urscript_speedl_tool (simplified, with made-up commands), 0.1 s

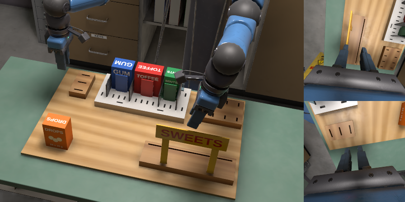R -246 924 1113, 0 100 0, -22 0 -98, 20. L 156 844 808, -24 97 6, 22 -1 98, 34. Base. Camera 1078, 3 70 72, 100 -5 0

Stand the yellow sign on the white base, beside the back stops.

right: speedl(in_tool([0.000, 0.000, 0.000, 0.00, 0.00, 0.00]), a=5)
right: rq_move(200)
left: speedl(in_tool([-0.004, -0.045, -0.021, 0.00, 0.00, 0.00]), a=5)
left: rq_move(163)
set_base([0.000, 0.000, 0.00])
